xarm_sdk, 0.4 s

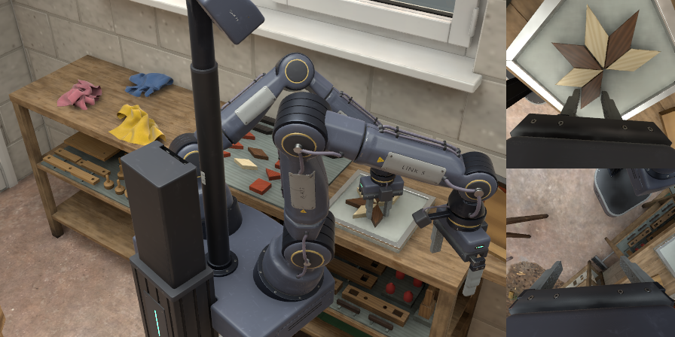R 180 -473 301, -1 0 -100, 44 90 0, 110. L 464 -102 41, -1 0 -100, 84 -55 -1, 40. Base. Camera -657 -836 1174, 53 60 -60, 73 -68 -3
right.set_servo_cartesian([179.9, -472.6, 301.0, -180.0, -0.4, 153.8])
right.set_gripper_position(850)
left.set_servo_cartesian([464.5, -102.2, 40.7, -179.6, 0.1, 56.8])
left.set_gripper_position(309)
base.move(0.0, 0.0, 0.0)

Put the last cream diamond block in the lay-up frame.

left.set_servo_cartesian([460.7, -84.0, 62.6, -179.8, 0.1, 59.7])
left.set_gripper_position(355)
base.move(0.0, -0.1, 0.0)
